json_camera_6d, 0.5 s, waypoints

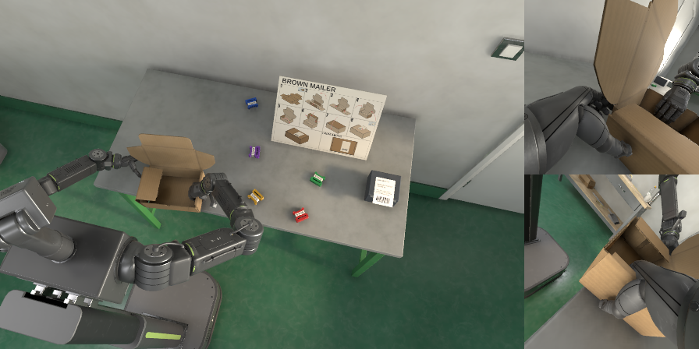R -257 102 1548, 6 40 92, -99 -5 9, 6, tips 15 26 104, 18 44 102, 4 47 103, -11 46 102, -24 48 91. L -468 -18 1559, 73 65 19, -60 75 -27, 59, tips 12 1 104, 18 -71 105, 3 -70 105, -11 -71 102, -23 -73 92. Base. Camera 2237, -3 -41 -91
{"right": {"position": [-0.257, 0.102, 1.548], "rotation": [-0.085, 0.917, -0.390, -0.994, -0.054, 0.090], "gripper": 0.006, "thumb": [0.015, 0.026, 0.104], "index": [0.018, 0.044, 0.102], "middle": [0.004, 0.047, 0.103], "ring": [-0.011, 0.046, 0.102], "little": [-0.024, 0.048, 0.091]}, "left": {"position": [-0.468, -0.018, 1.559], "rotation": [0.319, -0.081, -0.944, -0.602, 0.753, -0.267], "gripper": 0.059, "thumb": [0.012, 0.001, 0.104], "index": [0.018, -0.071, 0.105], "middle": [0.003, -0.070, 0.105], "ring": [-0.011, -0.071, 0.102], "little": [-0.023, -0.073, 0.092]}, "base": [0.000, 0.000, 0.000]}

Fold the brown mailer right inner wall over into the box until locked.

{"right": {"position": [-0.255, 0.110, 1.561], "rotation": [-0.096, 0.910, -0.403, -0.994, -0.064, 0.091], "gripper": 0.001, "thumb": [0.014, 0.034, 0.103], "index": [0.018, 0.047, 0.104], "middle": [0.004, 0.048, 0.104], "ring": [-0.011, 0.046, 0.102], "little": [-0.023, 0.048, 0.091]}, "left": {"position": [-0.466, -0.019, 1.561], "rotation": [0.314, -0.090, -0.945, -0.601, 0.752, -0.271], "gripper": 0.057, "thumb": [0.014, -0.001, 0.105], "index": [0.018, -0.070, 0.105], "middle": [0.003, -0.071, 0.105], "ring": [-0.011, -0.071, 0.102], "little": [-0.023, -0.072, 0.092]}, "base": [0.000, 0.000, 0.000]}
